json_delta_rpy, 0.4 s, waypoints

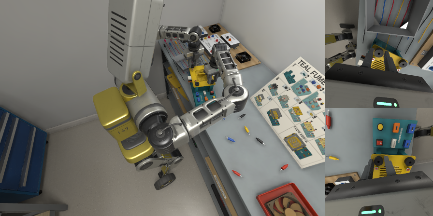R 491 24 955, 0 0 -100, -99 15 0, 30. L 475 200 956, 0 0 -100, 99 -15 0, 30. Base. Camera -1 -421 1640, 18 53 -83, 88 -47 -10

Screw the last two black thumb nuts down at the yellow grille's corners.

{"right": {"position": {"x": 0.7, "y": -0.4, "z": -0.6}, "rotation": {"roll": 0.0, "pitch": 0.2, "yaw": -6.8}, "grip": 0.00}, "left": {"position": {"x": -0.2, "y": -0.3, "z": -0.7}, "rotation": {"roll": 0.0, "pitch": -0.1, "yaw": -6.8}, "grip": 0.00}}
